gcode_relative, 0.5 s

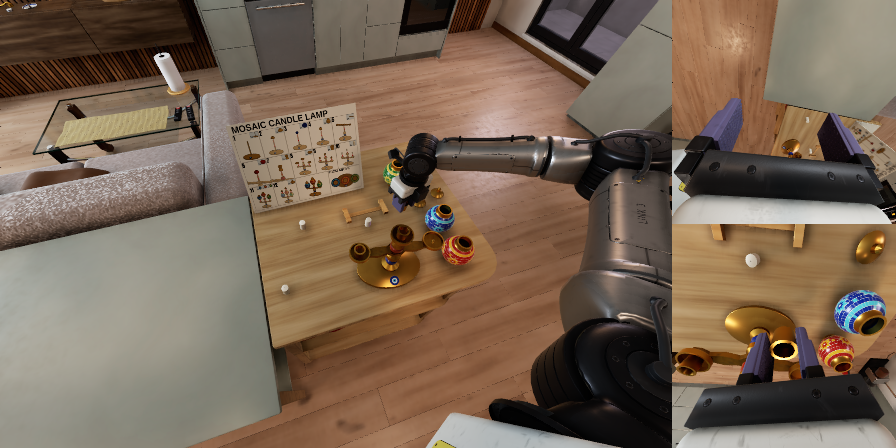R 413 -480 186, 1 0 -100, -17 -99 0, 30. L 420 310 445, 0 0 -100, 93 -36 0, 94. Base. Camera 212 -46 756, 40 -36 -84, -66 -75 0

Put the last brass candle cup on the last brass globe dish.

T1 G91 G1 X-95.0 Y1.5 Z13.8 A-0.1 B0.2 C19.3 S0.4
